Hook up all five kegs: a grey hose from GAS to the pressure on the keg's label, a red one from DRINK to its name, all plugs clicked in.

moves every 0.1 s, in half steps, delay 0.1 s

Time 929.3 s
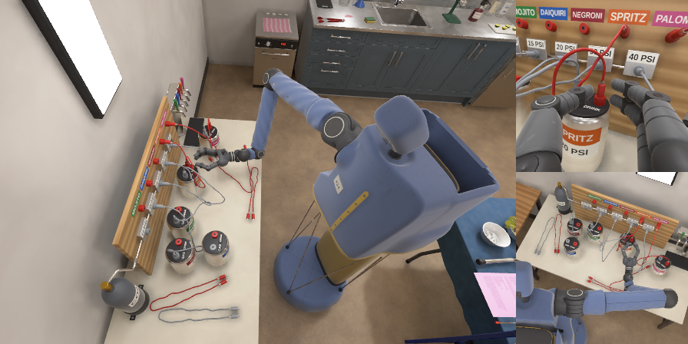C555 R434805477403494478478492597027t500474676i515524678m485524678e538721555

R554490509
R541492508501498501500
R537492506
R537492506503498503500
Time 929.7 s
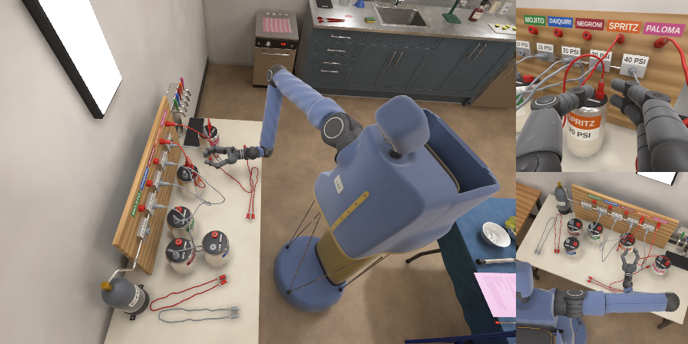C555 R448803480403495477478492597028t500474676i515524678m485524678e543718558

R537492506503498503500
R537490506503496503500e521492510
R545484501514480509500e531472517
R558482494528460515500
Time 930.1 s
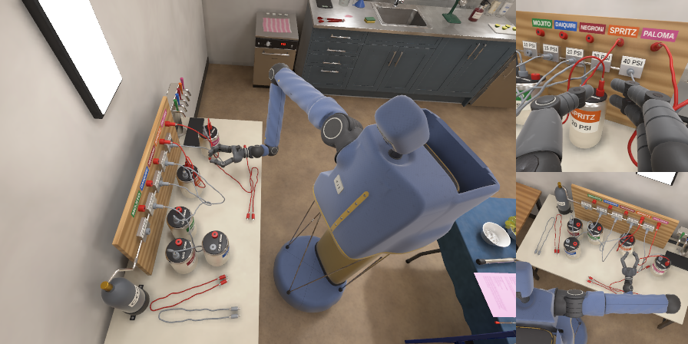C555 R455802481403494475476490597028t500474676i515524678m485524678e546716560

R567478483536448520500
R568476470538446525500
R569476456535444527500
R569476445533442529500
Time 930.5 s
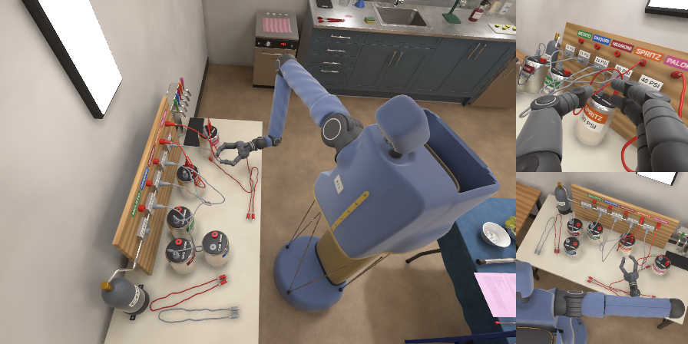C555 R466799478414492449454468583028t500474676i515524678m485524678e554705564

R566474436531444532500
R566474428528444534500
R562476420525442537500
R556478417522442540500
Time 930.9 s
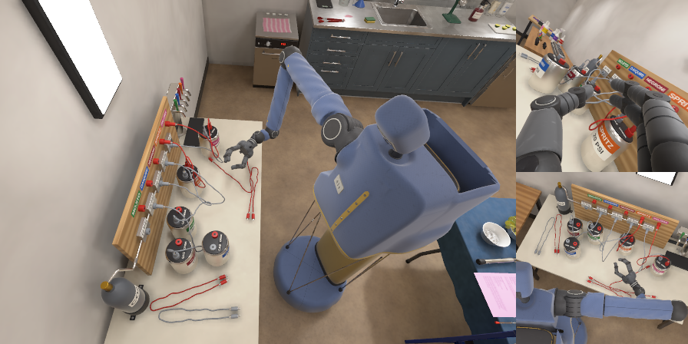C555 R483793464447492416438436545028t500474676i515524678m485524678e558696566

R548480414519442540500
R541484416515444538500
R532486418514446537500
R525488423512450536500
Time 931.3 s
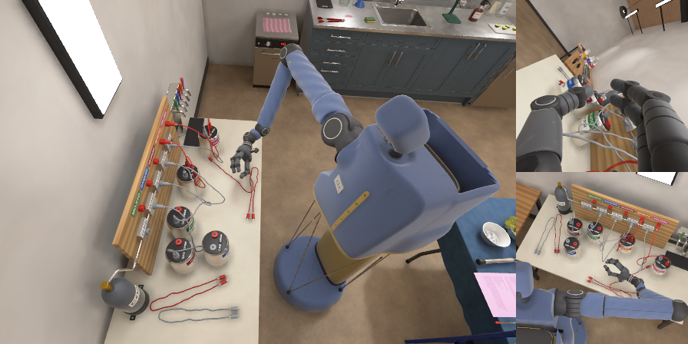C555 R494790446486494401448416512028t500474676i515524678m485524678e557693566

R520490425509452533500
R517492428508454531500
R512494429507454533500
R510494429507454533500
